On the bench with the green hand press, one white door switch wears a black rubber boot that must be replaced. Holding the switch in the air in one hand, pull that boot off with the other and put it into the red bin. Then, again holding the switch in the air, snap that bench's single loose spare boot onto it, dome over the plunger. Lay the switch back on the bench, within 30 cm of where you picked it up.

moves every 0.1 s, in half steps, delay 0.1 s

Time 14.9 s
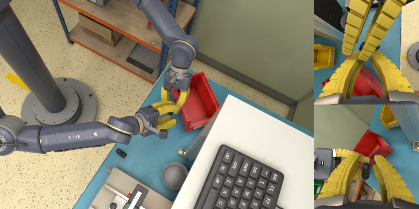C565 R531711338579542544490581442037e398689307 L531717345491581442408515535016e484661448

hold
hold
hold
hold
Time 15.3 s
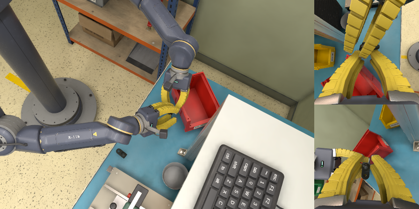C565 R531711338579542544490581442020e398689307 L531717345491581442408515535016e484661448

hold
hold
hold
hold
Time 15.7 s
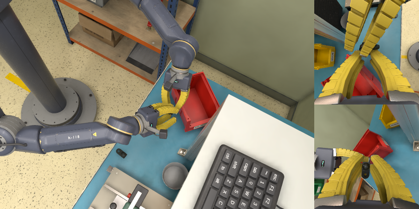C565 R531711338579542544490581442018e398689307 L531718345491581442408515535016e484661448

R499498498
R496494493
R494490488
R494486483 L501502502502500499500
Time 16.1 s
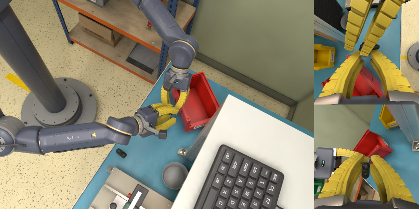C565 R531710337579542544490581442018e398689306 L530717345491581442408515536016e484661447

R491482478
R489480474
R488480472
R490486485
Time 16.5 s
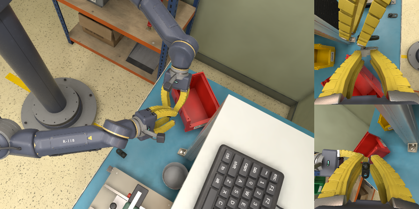C565 R529707333579542544490581442018e396687303 L531718345491582443408515536016e484661448

R492486484
R491486482
R491486482
R492486484
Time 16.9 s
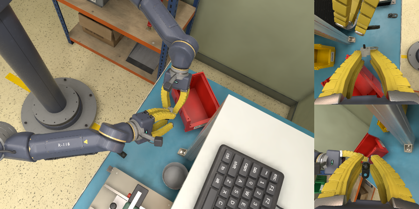C565 R526704329579542544490581442018e394685300 L531718345491582443408515536016e484661447

R495490489
hold
hold
hold
R513502504491496500500 L502492513497502499500
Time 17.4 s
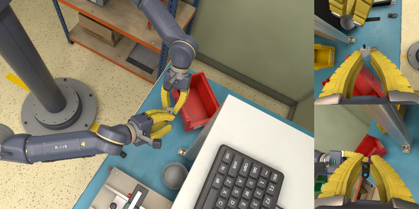C565 R526702328579542544490581442018e393685299 L531718345491582443408515536016e484660447

R527502509483494497500 L505482527495504498500
R539502518476490497500 L510470546491506500500
R541504524470488498500 L509460558489508501500
R540504529467488497500 L511456566489508501500
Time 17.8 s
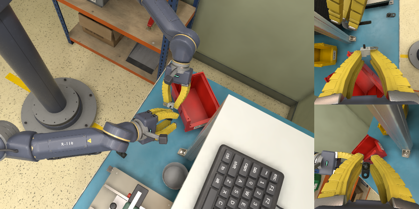C565 R531703330578545543494574433018e399682301 L532714350491580440409517537016e487661455

R536504535467488497500 L508456568490508503500
R533506537470488498500 L505454567492506502500
R533508542470488498500 L505452567491506500500
R531512547470488498500 L505452567489508501500
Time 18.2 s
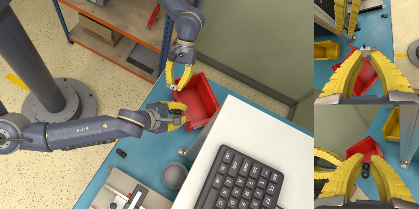C565 R540704338575554538504554416018e411674307 L534703367487575435411520541016e491659477

R531514552467488497500 L505456563489508501500
R530518554467488497500 L505460558489508501500
R530524554467488497500 L504464552492506502500
R532530553467488497500 L501476533494504501500
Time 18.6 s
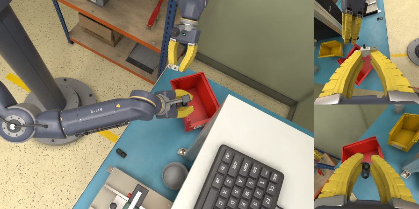C565 R546708349573561531514532406018e420671315 L535693380484569430413523544016e491658490

R534536554467488497500 L501488515
R537544551467488497500 L500496504498502501500
R540550547469488496500
R537554542479492497500
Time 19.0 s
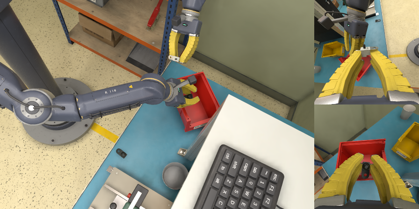C565 R553715359572565523522510403018e427669325 L535691383482568429414524545016e491657492

R533552535488496499500
R524540521
R515526512
R506514504 L500500500
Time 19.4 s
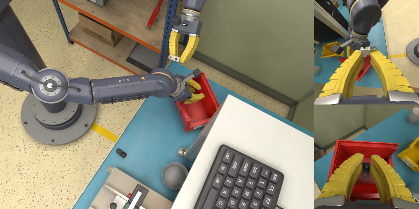C565 R560725367572567520527499404018e434669342 L535691383482568429414524545016e491657492

R503506501
hold
hold
R500500500500500500515
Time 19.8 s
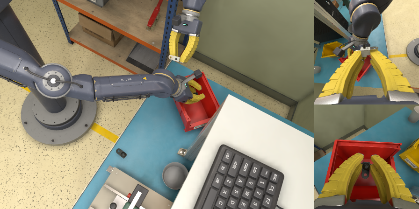C565 R561727367572567519526500404018e435669345 L535691383482568429414524545016e491657492

R501500502
hold
hold
hold
hold
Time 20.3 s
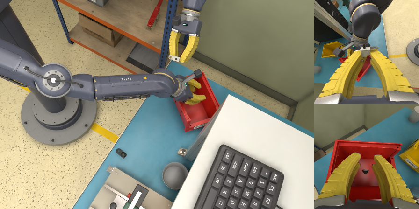C565 R561727368572567519527500404034e435669345 L535691383482568429414524545016e491657492

hold
hold
R484482490
R465462480
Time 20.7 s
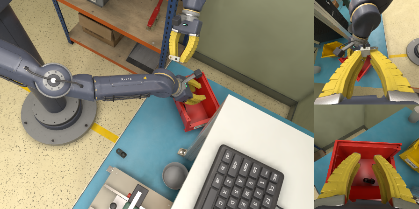C565 R560726367572567519526500404034e434669342 L535691383482568429414524545016e491657492

R447444466500498500500
R434436462500494500500e448494390
R427438454497486504500
R424446447496478506500
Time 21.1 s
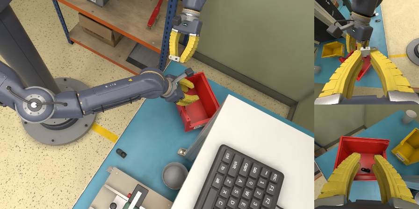C565 R547713359571567521530498405034e424668319 L535691383482568429414524545016e491657492

R423460441497472508500
R420476435497470511526
R420496431497470511500
R422514430496470509500
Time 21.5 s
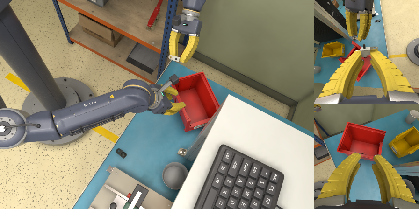C565 R530708345561572532549497413034e412662300 L535691383482568429414524545016e491657492

R423532434496470509500
R427544436496472509500
R429554440497476508500
R429558444496478506500
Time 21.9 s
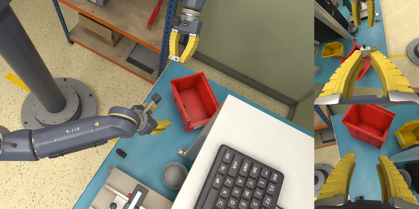C565 R514717331550577540565498424061e401662291 L535691383482568429414524545016e491657492

R428562447496480506500
R430564450496480506500
R429566453496482506500
R428564456498484505500
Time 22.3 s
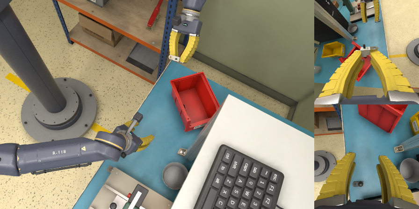C565 R499730320540580545575499434061e391666286 L535691383482568429414524545016e491657492

R434558464498486505500
R446548469497490504500
R462532479497492504500
R475520486
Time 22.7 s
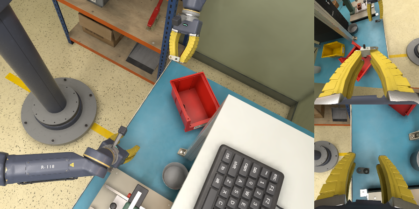C565 R488740314535581547580500440061e385669284 L535691383482568429414524545016e491657492

R491510496
R497502499500500500500
hold
hold
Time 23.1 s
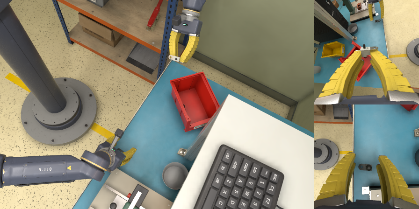C565 R485742313534582547581500441061e383669283 L535691383482568429414524545016e491657492

R499512498500502500500
R499524498502504499500
R497528499
R498522501
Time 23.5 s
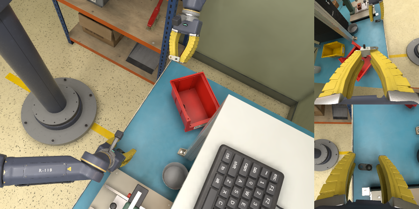C565 R485745313535581547580500440061e383671284 L535691383482568429414524545016e491657492

R500518500
R502514499
R500510500
R500506500
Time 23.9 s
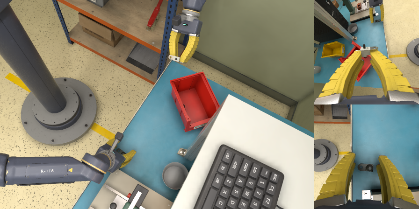C565 R485749313535581547580500440061e383673285 L535691383482568429414524545016e491657492

hold
R498504501500500500490
R498504501500500500490
R498504501500500500490
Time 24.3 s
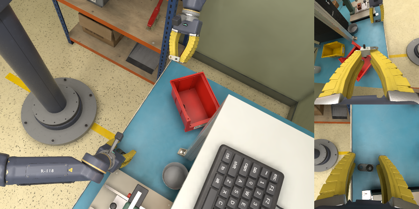C565 R485749313535581547580500440060e383673285 L535691383482568429414524545016e491657492

hold
hold
R500506500500500500484
hold
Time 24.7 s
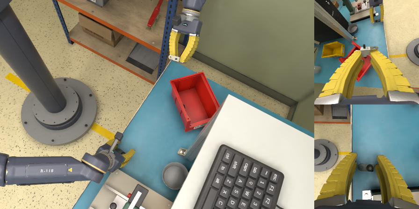C565 R485749313535581547580500440051e383673285 L535691383482568429414524545016e491657492

hold
hold
hold
hold
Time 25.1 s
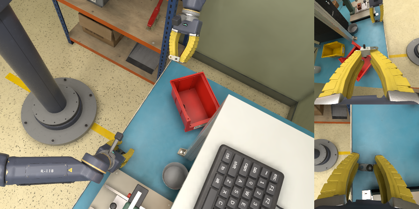C565 R485749313535581547580500440041e383673285 L535691383482568429414524545016e491657492

hold
R503488501 L497502495499500498500e497510495
R506466504 L495506487
R513432509504498494500 L492514475496502497500
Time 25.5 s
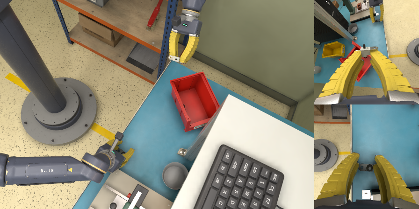C565 R486747313535581547580500440040e383673285 L535691383482568428414525545016e491658492

R519410515508494485500 L491522464
R527402522511490478500 L488530454495500498500
R532406531516488474500 L486534446494498496500
R537412542519486470500 L487536444494498496500
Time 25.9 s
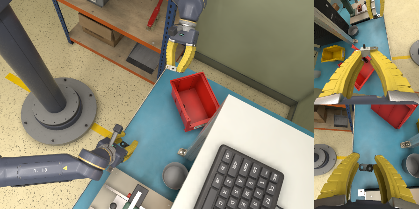C565 R490728317542573553582494444040e381668282 L532696374483566426415527545016e490662487

R539422545518488469500 L485538440
R543428550518488469500 L483540437496500497500
R543436554517486471500 L483540437494500496500
R548442559517486471500 L485538440494498496500
